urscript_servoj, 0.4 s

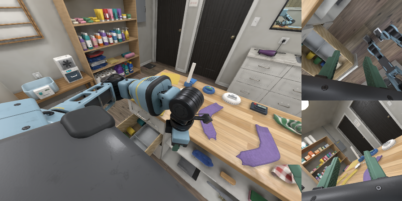R joints 23 61 -35 128 95 22 164, 468 -210 1055, 82 53 23, 57 -67 -48, 50. L joints 91 34 -74 127 82 -103 -148, 352 112 997, 1 0 -100, -85 -53 -1, 49. Torso joints 472. Base. Head 40 42. Camera 133 54 1398, 57 48 -67, 64 -77 0
servoj([0.3985, 1.0657, -0.6048, 2.2260, 1.6573, 0.3897, 2.8540]) # right
rq_move(139) # right
servoj([1.5915, 0.5848, -1.2880, 2.2128, 1.4346, -1.8063, -2.5768]) # left
rq_move(142) # left
set_torso([0.472])
set_base([0.000, 0.000, 0.0000])
set_head([0.6971, 0.7341])

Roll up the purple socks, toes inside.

servoj([0.3998, 1.0639, -0.6062, 2.2287, 1.6650, 0.3889, 2.8431]) # right
servoj([1.5908, 0.5890, -1.2871, 2.2162, 1.4349, -1.8055, -2.5777]) # left
set_base([0.023, -0.050, -0.0010])
